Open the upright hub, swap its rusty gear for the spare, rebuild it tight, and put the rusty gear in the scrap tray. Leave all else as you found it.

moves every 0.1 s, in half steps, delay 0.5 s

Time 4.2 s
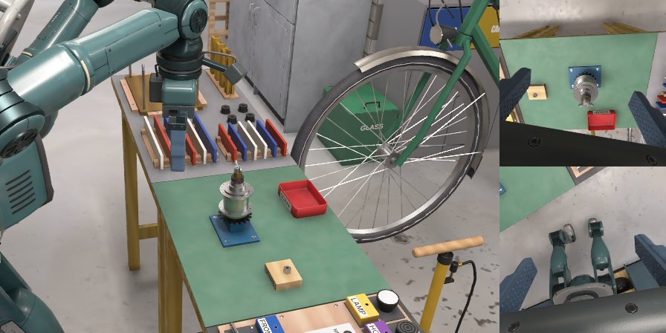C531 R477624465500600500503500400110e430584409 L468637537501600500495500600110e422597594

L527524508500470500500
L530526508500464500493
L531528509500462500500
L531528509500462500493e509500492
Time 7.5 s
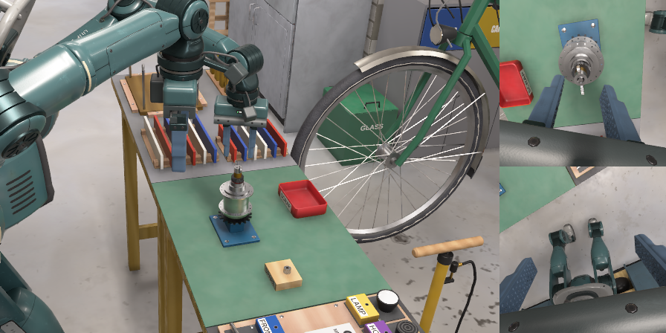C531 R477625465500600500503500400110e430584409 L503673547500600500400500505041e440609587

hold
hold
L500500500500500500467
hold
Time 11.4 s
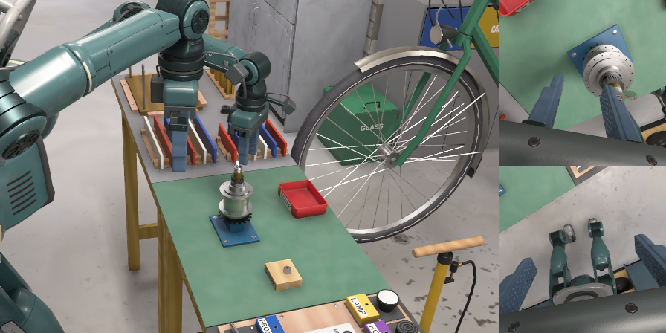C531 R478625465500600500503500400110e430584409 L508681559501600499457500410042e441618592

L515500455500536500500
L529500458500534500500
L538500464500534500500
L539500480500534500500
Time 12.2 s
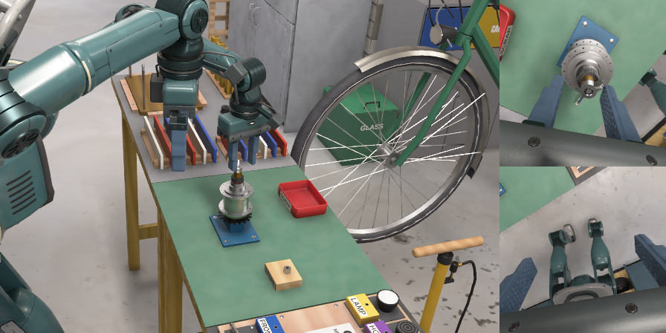C531 R477625465500600500503500400110e430584409 L507680548501600500417501444042e443619591

L496500534500534500500
L485500534500534500500e482496525
L477500522501536499500
L470500504501536499500
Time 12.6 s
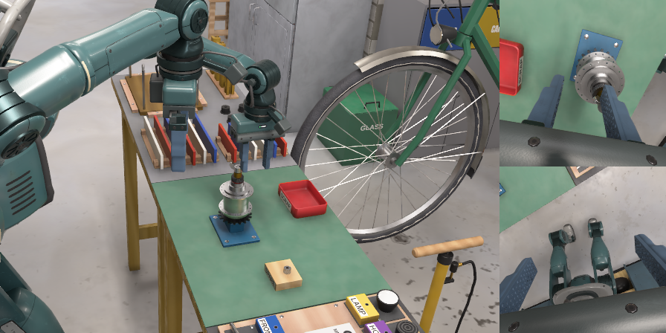C531 R477625465500600500503500400110e430584409 L513680548501600499405500468042e448622586

L468500489501534501500
L469500474501534501500
L474500461500536500500
L483500453500536500500
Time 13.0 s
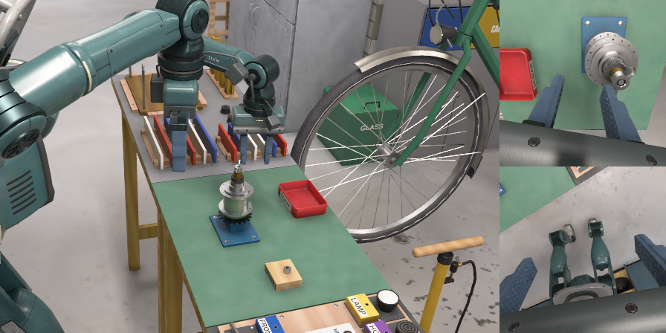C531 R478625465500600500503500400110e430584409 L512680554501600499400501493042e446622589

L494498448499534501500
L507498455500534503500
L519500468500534500500
L526500484500534500500
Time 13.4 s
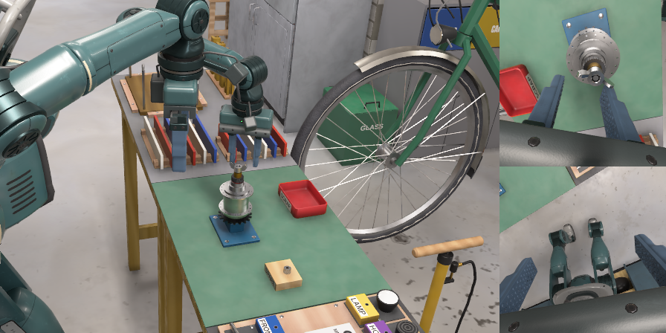C531 R478625465500600500503500400110e430584409 L506680551502600500402502520042e443622593

L530500496500534500500
L531500512500534497500
L528500523500534497500
L515500530500534500500
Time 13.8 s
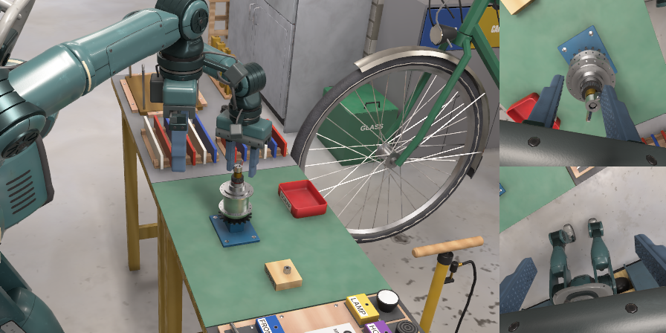C531 R477625465500600500503500400110e430584409 L506680542501600500411501545042e446622589

L502500531500536500500e491500514
L487500527501536499500
L471500519501534499500
L460504510500534500500
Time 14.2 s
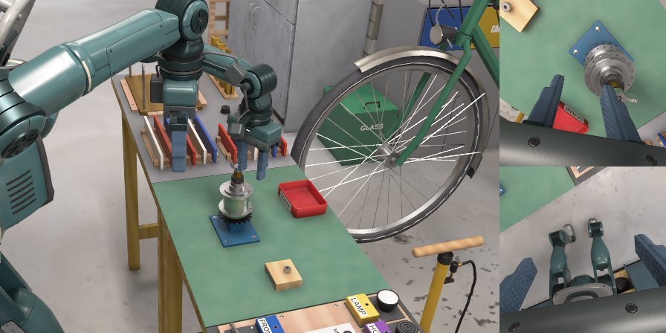C531 R477625465500600500503500400110e430584409 L511680542501600499426501567042e449624585

L455506502501532501500
L469504496501520501500
hold
hold
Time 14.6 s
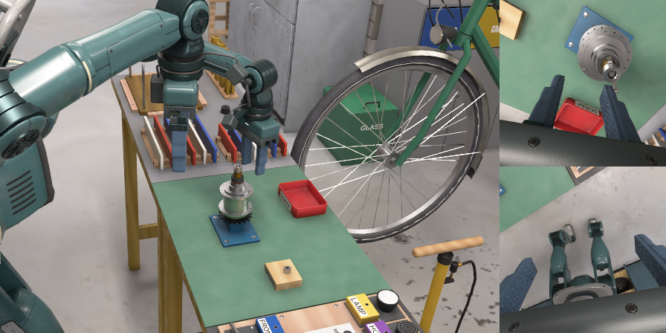C531 R478625465500600500503500400110e430584409 L511680547502600499446501584041e448624588

L499500499
L499502499
L496508504
L496518510499500501500
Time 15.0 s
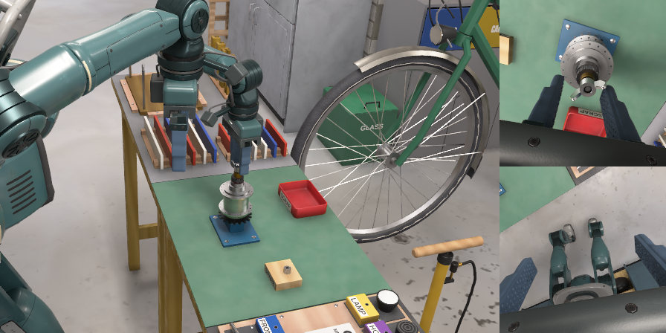C531 R477625465500600500503500400110e430584409 L504681548502600500463501593042e444625593

L498522510
L500522503
L500514500
hold
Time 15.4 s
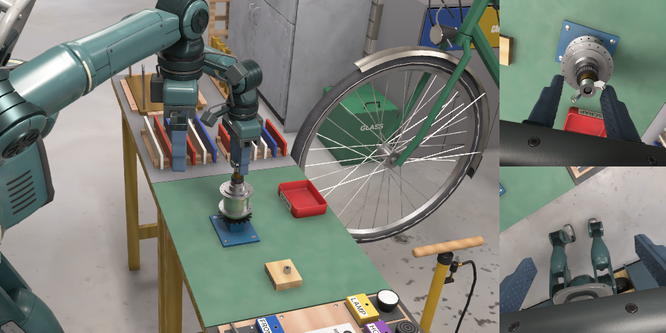C531 R478625465500600500503500400110e430584409 L504681548501600500462501593042e444625593

hold
L500500500500500500466
hold
hold
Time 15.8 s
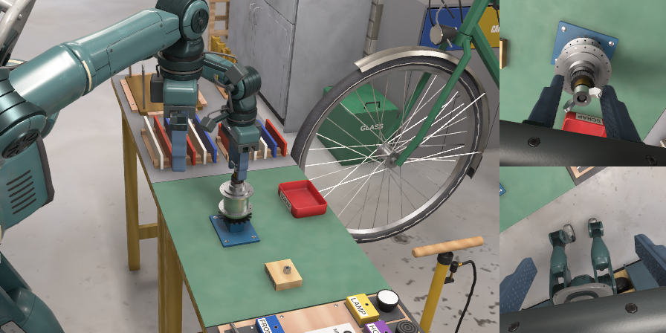C531 R478625465500600500503500400110e430584409 L503686549501600499462501593042e443627595

hold
hold
hold
hold
hold
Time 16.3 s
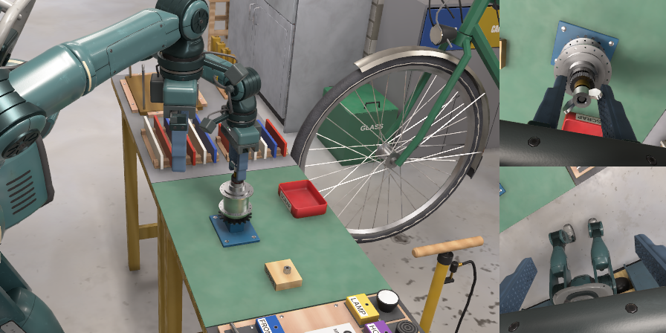C531 R478625465500600500503500400110e430584409 L503686549501600499462501593031e443627595

L500498500500456500500
L500496500500412500500e499486496
L499496501499394501500
L499494501499392501500
L499494501499392501500e499484496
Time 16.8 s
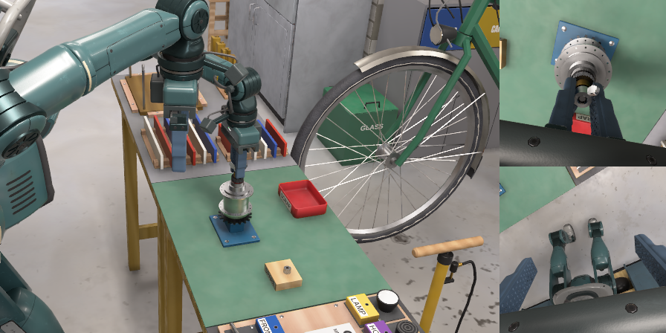C531 R478625465500600500503500400110e430584409 L503686549501600499462501593017e443627595

L499494501500392500500
L499494501500394500500
L499494501500394500500
L499494501499392501500e497484494
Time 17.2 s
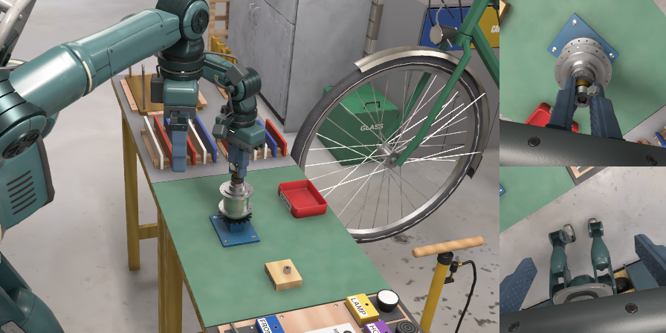C531 R478625465500600500503500400110e430584409 L503686549501600499428501569017e443625594

L497494503499392501500
L497496503500394500500
L499496501501392501500
L499498501500394503500e499480490
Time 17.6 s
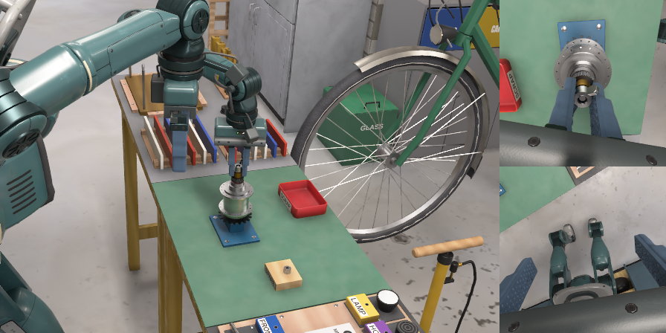C531 R478625465500600500503500400110e430583409 L504686549501600499401501486017e443623593

L499500501500394500500
L499500501500394500500
L499500501499402501500
L499500501499438501500
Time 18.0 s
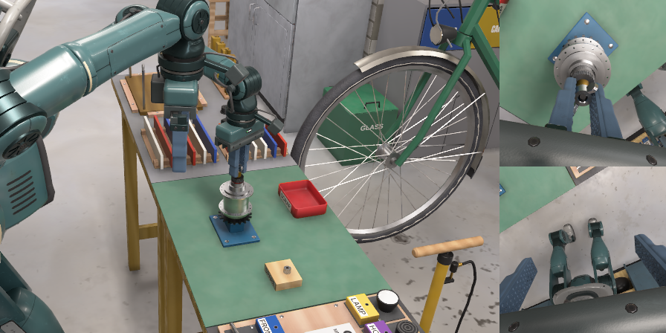C531 R478625465500600500503500400110e430584409 L503685549501600499442500419017e442620593

L499500501500476500500
hold
hold
L499486501501502501500
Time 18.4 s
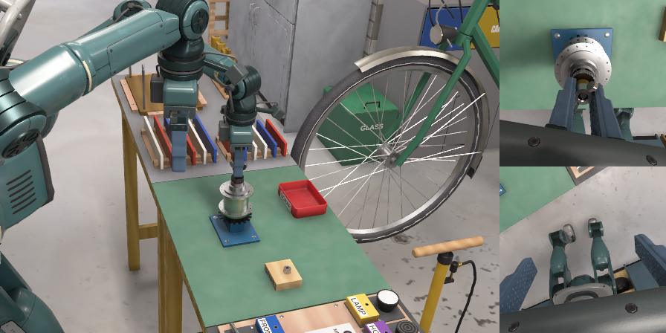C531 R478625465500600500503500400110e430583409 L503685549501600499518499402017e442616591

L500470503
L501454510500506500500
L505450523500512500500
L513472546500522500500
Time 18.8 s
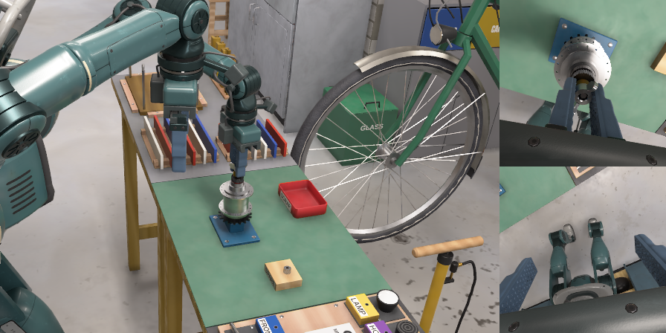C531 R478625465500600500503500400110e430583409 L503685549501600499545498411017e442616591

L520500564500530500500e491512517
L522516578500536500500e492520521
L524518583500538500500e494526522
L524520583501538499500e498526518
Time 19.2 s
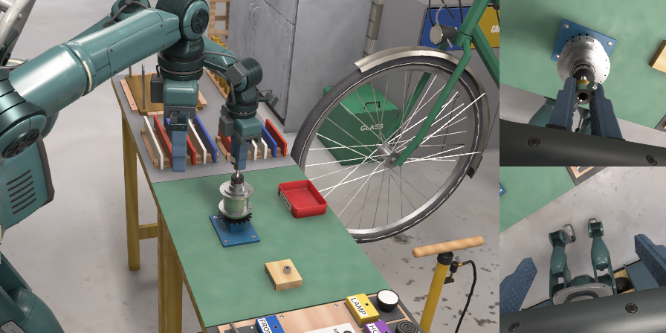C531 R478625465500600500503500400110e430583409 L504679550501600499543499410017e441614590

L524520580501538499500e500526514
L522524575501538499500e501524510
L518530568501538499500
L516536560500538500500
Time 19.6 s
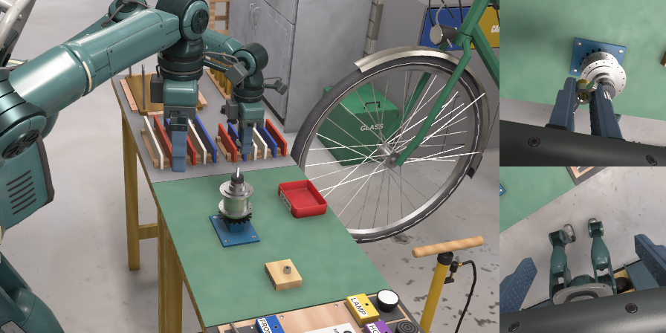C531 R478625465500600500503500400110e430584409 L507677563500600499524499403017e439616594

L516542551500538500500
L513552543501540499500
L509560533501540499500
L507566524500538500500
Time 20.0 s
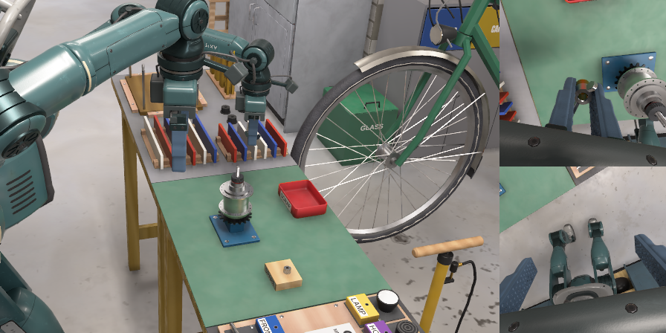C531 R478625465500600500503500400110e430584409 L512682580501600499495499400017e439622597

L504572516500536500500
L503580506501536499500
L501582501501536499500
L500578500500528500500
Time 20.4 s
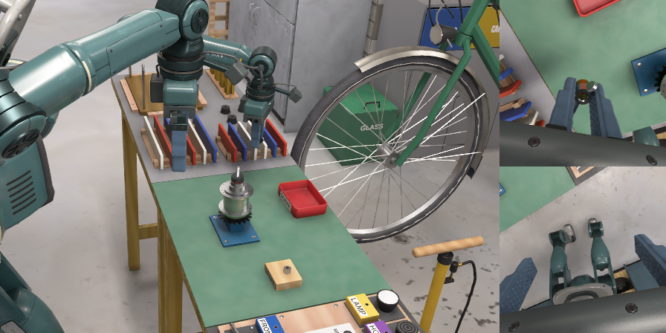C531 R478625465500600500503500400110e430584409 L515691592500600499467499406017e441629598

L500568500499516499500
L500550500
L500532500
L500516497500500500500
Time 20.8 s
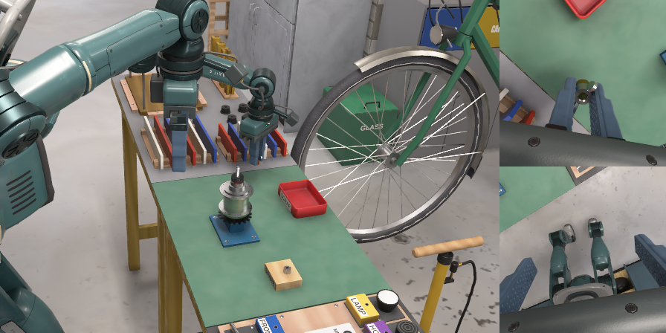C531 R478625465500600500503500400110e430584409 L516707596500600499442500419017e443637598

hold
L500502500
hold
L500502500500500500523
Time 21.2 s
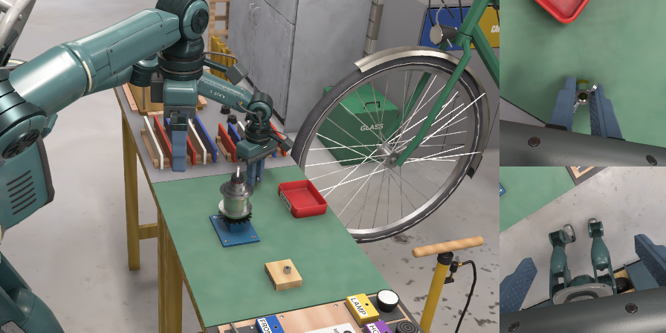C531 R478625465500600500503500400110e430584409 L516722596501600499431500428017e444645597

hold
hold
hold
hold
hold
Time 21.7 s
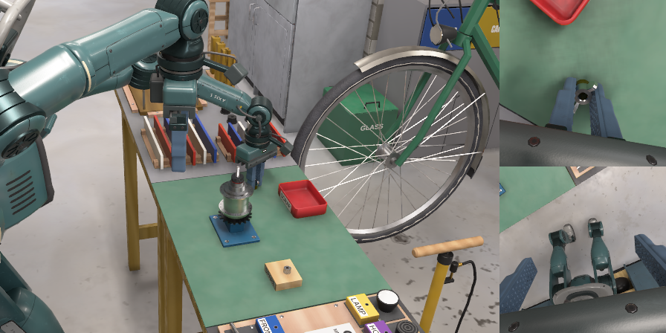C531 R477625465500600500503500400110e430584409 L517724596501600499431500428017e445646597

L500498500
L500486500
L500470500
L500450497500502500500e496470504
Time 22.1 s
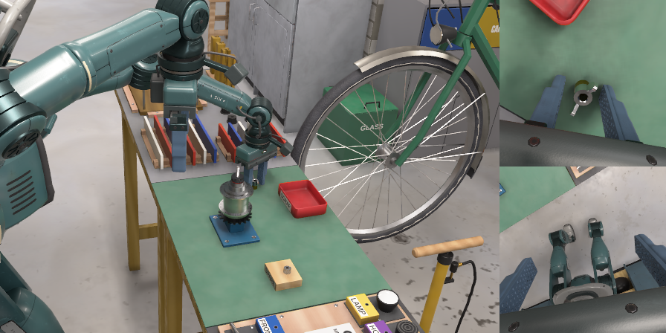C531 R478625465500600500503500400110e430584409 L517724596501600499431500428040e445646597

L497438491501506501500e493462504
L492440477500518500500e491464508
L488452464500530500500
L488460456500534500500
L487462452499536501500
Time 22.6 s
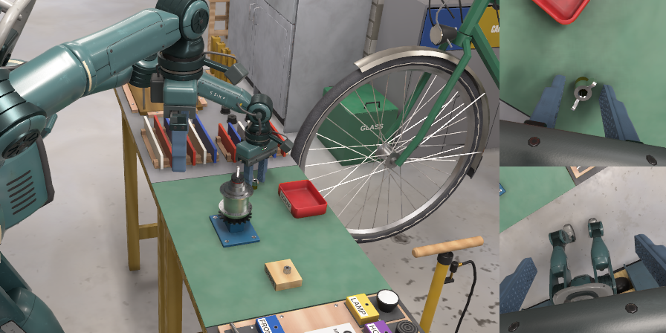C531 R478625465500600500503500400110e430584409 L517721596501600499431500428040e444644597

L487462452499538501500
L487464454500536500500
L487466454500536500500
L487464454500536500500
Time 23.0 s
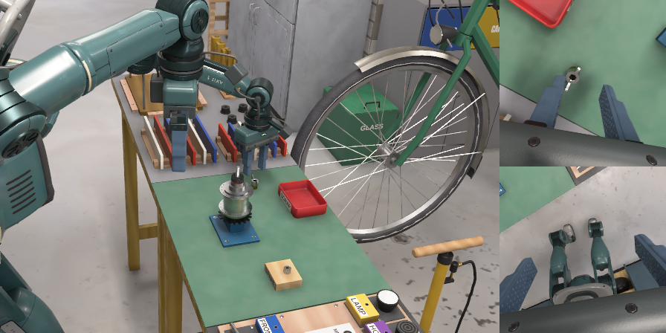C531 R477625465500600500503500400110e430583409 L515709591501600499422501438040e442636599

L487464454501536501500
L487464452500536500500
L487464452500536500500
L485464453500538500500e503476489
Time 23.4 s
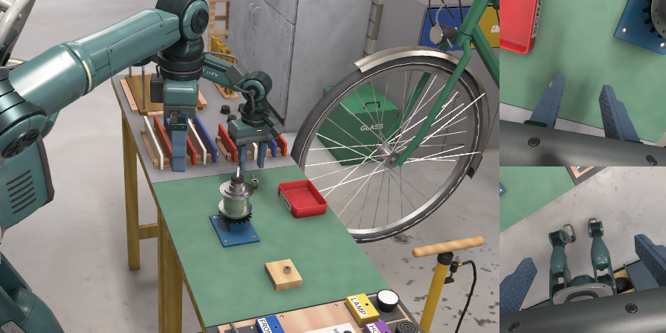C531 R478625465500600500503500400110e430583409 L512701581501600499408501462040e440632600

L487464454500538500500
L488462453500536500500
L488464453499536501500
L487466452499536501503
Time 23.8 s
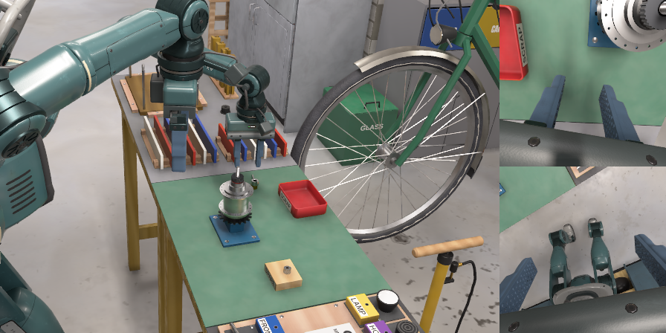C531 R478625465500600500503500400110e430583409 L509693570501600499401501488040e440628599

L487474454500534500500
L488488459500532500500
L492522474500520500500
L497550491500508500500
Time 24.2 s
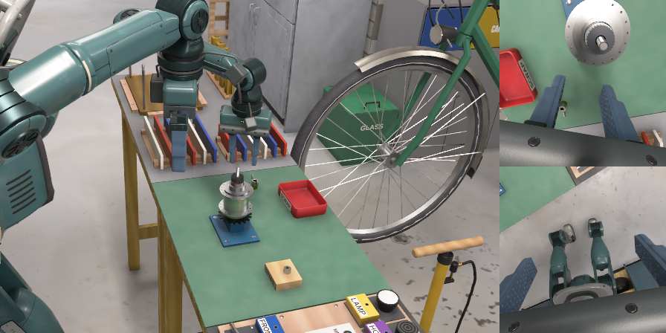C531 R477625465500600500503500400110e430583409 L506684560501600500401501517040e440624597

L500552500
L501538501
L500518500
hold
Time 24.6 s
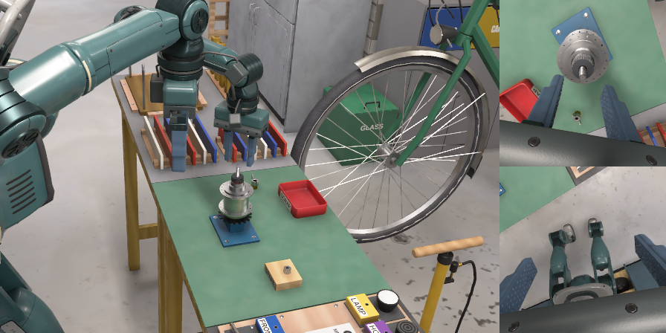C531 R477625465500600500503500400110e430583409 L504679550501600499409501542043e442621594

L500500500
L500500500500500500474
hold
hold
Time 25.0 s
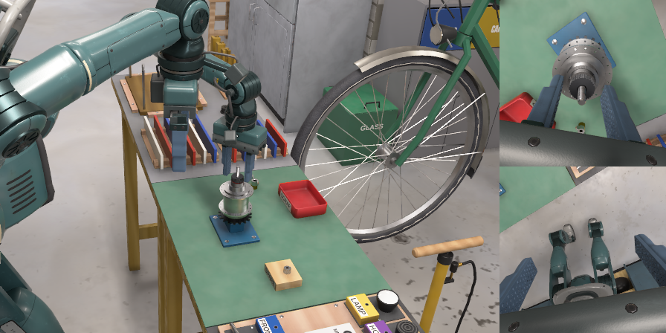C531 R478625465500600500503500400110e430583409 L503689549501600499411501546043e443625594

hold
hold
hold
hold
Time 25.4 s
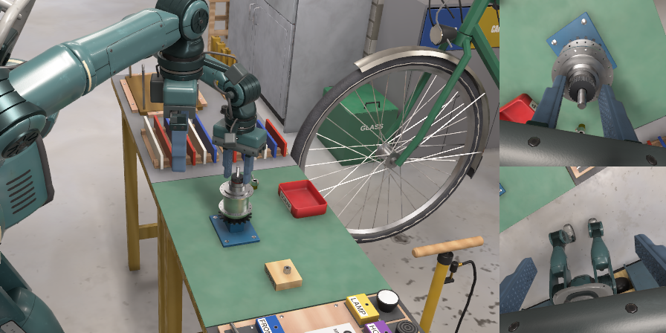C531 R478625465500600500503500400110e430583409 L503689549501600499411501545033e443626594

hold
L499500501499458501500e499488496
L499500501499414501500
L499500501501396501500
L499500501501394501500
L499500501500396503500
L499500501500398503500e499484493
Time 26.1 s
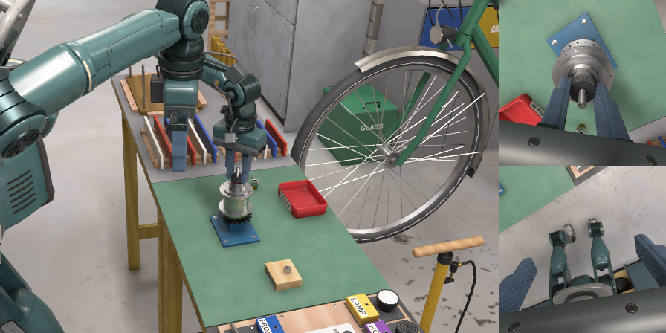C531 R478625465500600500503500400110e430583409 L504689549501600499411501545026e443626594

L499500501499396501500
L499500501499396501500
L497500503500398503500
L497500503500396503500e497482491
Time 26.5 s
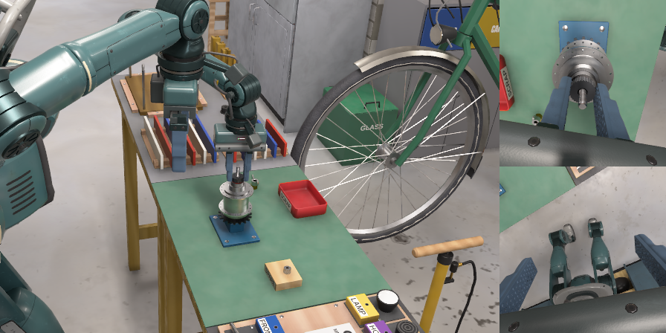C531 R478625465500600500503500400110e430584409 L504689549501600499402501478026e443623593

L497500503499396501500
L499500501499396501500e500500500
L499500501499396501500
L499500501499398501500
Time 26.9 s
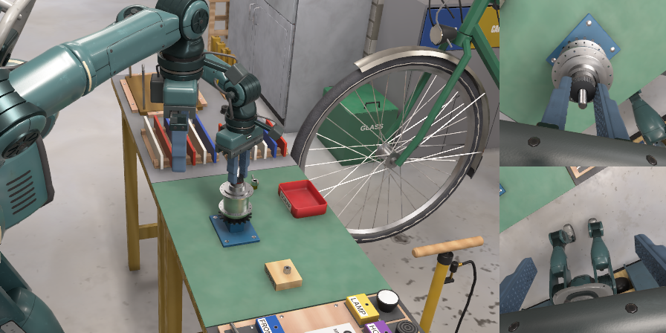C531 R478625465500600500503500400110e430584409 L504689549501600499445500417026e443620592

L497500500499398501500e500504503
L499500501499396501500
L499500501499396501500
L497500500499396501500e500504503
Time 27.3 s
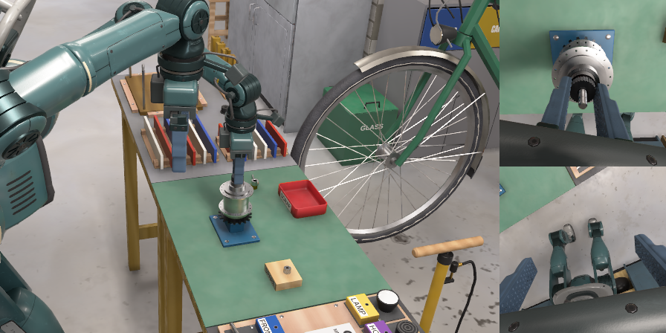C531 R478625465500600500503500400110e430584409 L504689549501600500518499402026e443618591

L499500501499398501500
L499500501499398501500
L499500501500398500500
L499500501500404500511
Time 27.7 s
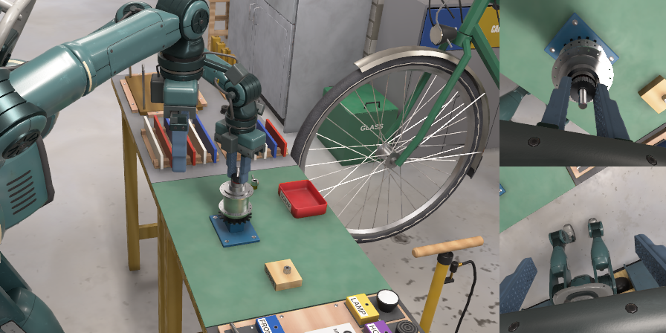C531 R478625465500600500503500400110e430584409 L504689549501600499581499441026e443618591

L499500501499440501500
L500498500500480500500
hold
L501500499500508500500
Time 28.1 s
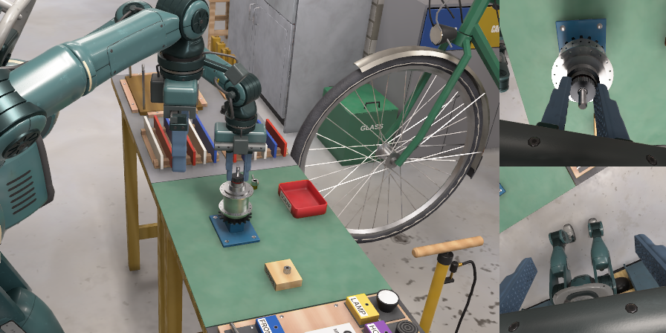C531 R478625465500600500503500400110e430584409 L504689549501600499599499514026e443617590

L500500500500544500500
L500500500500582500500
L500500500500600500500
L500502500500604500500
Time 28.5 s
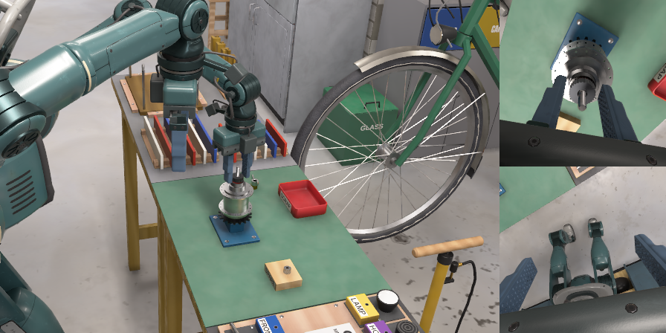C531 R477625465500600500503500400110e430584409 L503689549501600499582500557037e442616590

L500500500501606499500
L500500500501604499500
L500500500500604500500e501510504
L500502500500604500500
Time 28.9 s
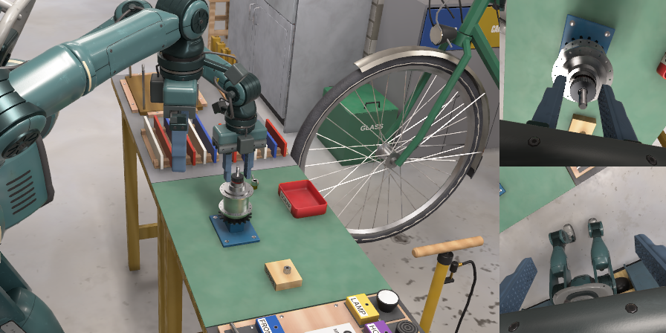C531 R477625465500600500503500400110e430584409 L503689549501600499596500528037e443617590

L501500499500604500500
L500500500500604500500
L500500500499604499500
L500500500500604497500e498506504
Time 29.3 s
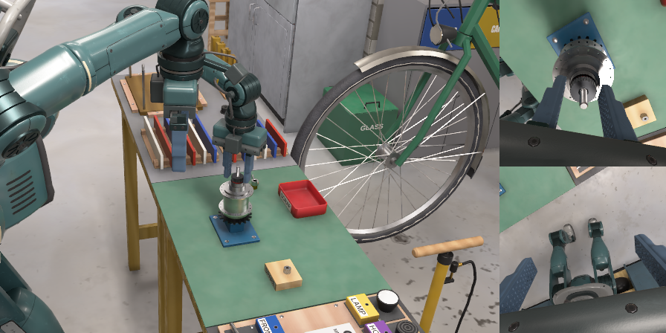C531 R478625465500600500503500400110e430584409 L504689549501600499588499452037e443621592

L499502499501604499500
L500500497501604499500
L500500500500604500500
L500500503500604500500
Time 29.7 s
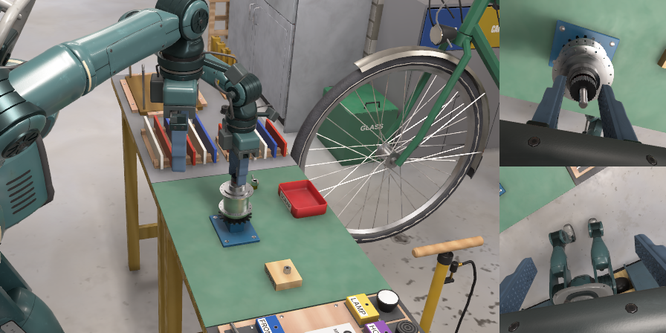C531 R478625465500600500503500400110e430584409 L503689549500600499529499404037e443624593

L500502500500604500500e501506501
L500500500500604500500
L500500500501604499500
L500500500501604499500
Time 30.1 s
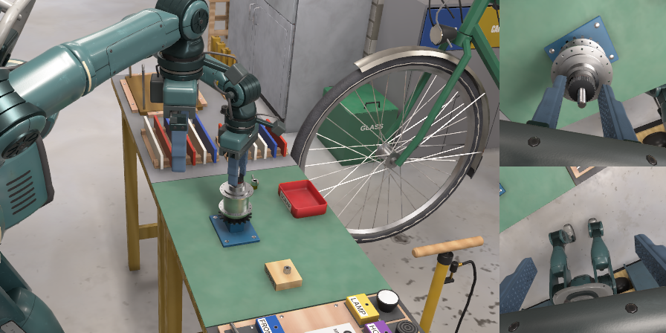C531 R478625465500600500503500400110e430584409 L503689549501600500452500412037e443626594

L501500499500604500500
L500500500500602500500e500502500
L500502500500604500500
L500500500500598500500
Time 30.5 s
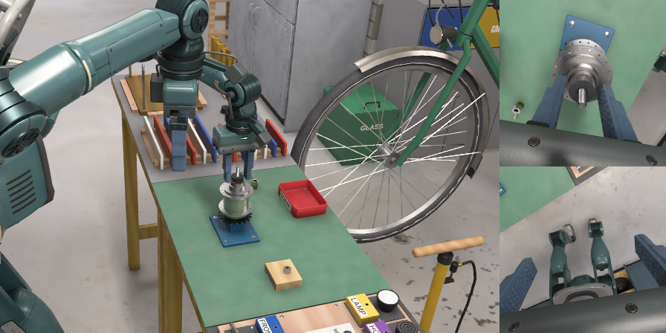C531 R477625465500600500503500400110e430583409 L503689549500600499404500472037e444628595

L500500500500560500500
L500500500500522500500
hold
L500500500500500500479
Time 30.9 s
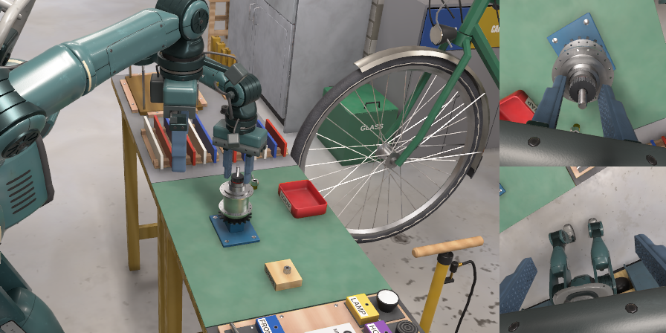C531 R478625465500600500503500400110e430584409 L504689549501600499412501548037e444630595

hold
hold
hold
hold
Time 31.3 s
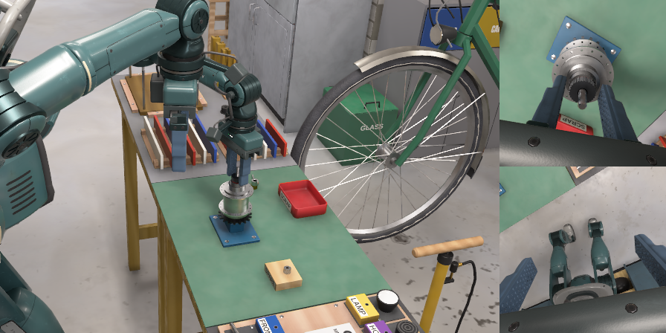C531 R478625465500600500503500400110e430584409 L503689549500600499443501582037e444631595

hold
L500500500500456500500
L500500500500412500500
L500500500500396500500e499490499
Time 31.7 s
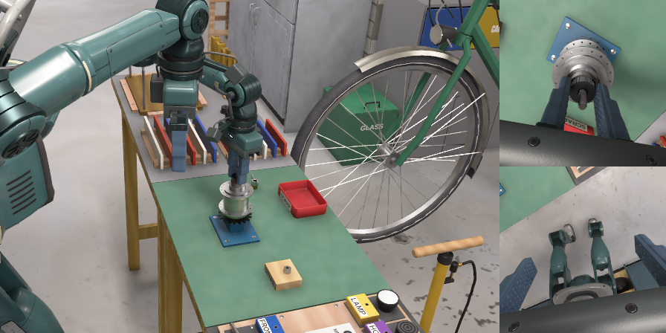C531 R478625465500600500503500400110e430584409 L503689549500600499443501582027e444631595

L500500500500396500500
L499500501500396500500
L499500501499396501500e499490499
L499500501499394501500
L499500501499396501500
